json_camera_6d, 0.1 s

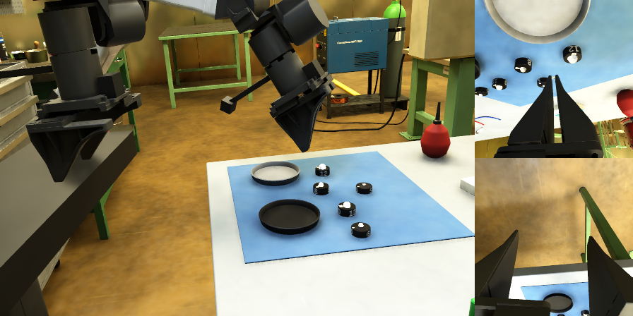R -227 6 579, 13 93 35, 13 -37 92, 75. L 112 -22 724, 54 84 11, 40 -37 84, 4. Camera 312, -7 -93 -36
{"right": {"position": [-0.227, 0.006, 0.579], "rotation": [-0.984, 0.074, 0.163, 0.125, -0.367, 0.922], "gripper": 0.075}, "left": {"position": [0.112, -0.022, 0.724], "rotation": [-0.741, 0.406, 0.534, 0.402, -0.368, 0.838], "gripper": 0.004}}

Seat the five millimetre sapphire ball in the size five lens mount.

{"right": {"position": [-0.227, 0.006, 0.579], "rotation": [-0.984, 0.073, 0.164, 0.126, -0.367, 0.922], "gripper": 0.075}, "left": {"position": [0.138, -0.012, 0.705], "rotation": [-0.686, 0.475, 0.551, 0.416, -0.365, 0.833], "gripper": 0.002}}
